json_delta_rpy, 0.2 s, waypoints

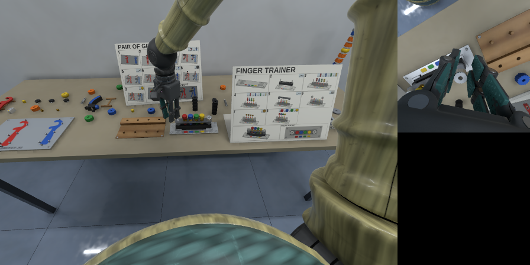R 628 -63 111, 0 1 -100, 84 54 1, 24. Base. Head -17 46. Camera 127 -25 511, 66 -20 -72, -29 -96 0

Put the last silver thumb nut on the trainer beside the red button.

{"arm": {"position": {"x": 4.5, "y": -9.9, "z": -10.2}, "rotation": {"roll": -0.6, "pitch": -0.3, "yaw": 5.5}, "grip": 0.18}, "base": {"forward": -0.1, "left": 0.0, "turn_left": 0.0}}
